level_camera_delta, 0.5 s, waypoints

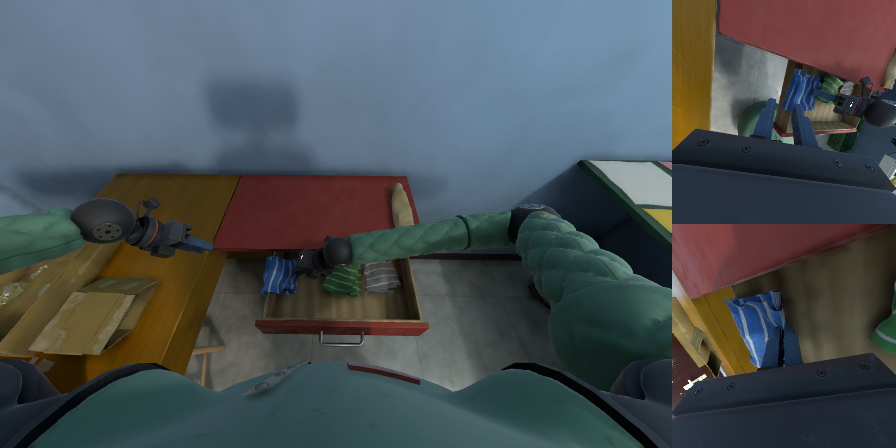R -129 703 345, -67 74 8, 74 67 -1, 4. L -361 523 326, 42 87 25, 90 -43 -1, 24. Base. Head 0 52. Camera 1434, 0 79 62, 100 0 0

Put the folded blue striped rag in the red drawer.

R525536513505504504502 L500500500 B500500500 E501500
